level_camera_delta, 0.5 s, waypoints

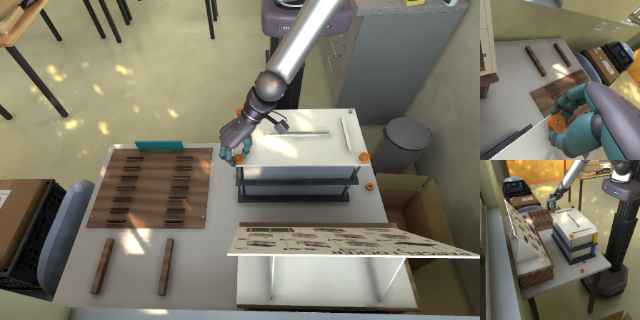R -45 665 476, 1 100 0, -89 1 -45, 19, tips 14 30 124, 27 66 126, 6 63 125, -10 43 56, -22 41 51. Base. Camera 917, -5 82 57, 100 6 0

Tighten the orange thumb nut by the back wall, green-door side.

R502500499500487501485t508516496i495485495m500493498r500500500l500500500 B500500500
